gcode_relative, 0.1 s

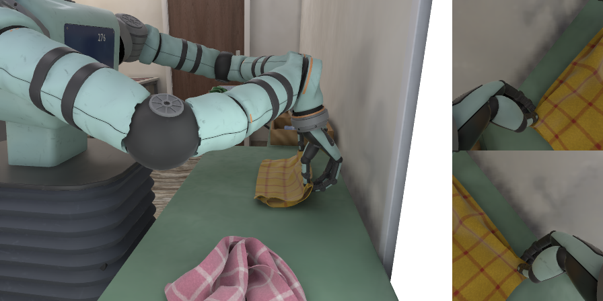R 552 -41 44, -34 -2 -94, 94 7 -34, 1, tips 13 35 103, 17 48 104, 4 49 104. L 554 186 44, -34 3 -94, -94 7 34, 0, tips 15 -35 102, 18 -48 105, 4 -47 104. Base. Camera 489 -668 297, -15 95 -29, 99 15 -1

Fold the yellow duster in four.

T1 G91 G1 X5.0 Y0.9 Z-4.0 A0.0 B0.0 C0.0 S0.0
T2 G91 G1 X4.5 Y-0.5 Z-4.4
